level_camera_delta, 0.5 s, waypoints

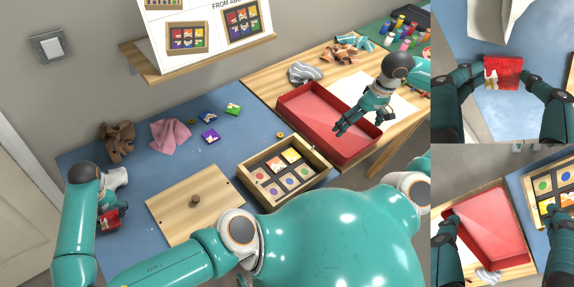R 480 666 617, 0 100 0, -97 0 -26, 126, tips 0 -75 146, 12 74 147, -12 74 147. L -292 829 368, 0 100 -1, 93 0 35, 51, tips 0 35 146, 12 -34 147, -12 -34 147. Base. Camera 862, 3 78 63, 100 -3 0

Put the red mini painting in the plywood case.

R500500500 L562447520501466501485t500489498i500509499m500509499 B500500500
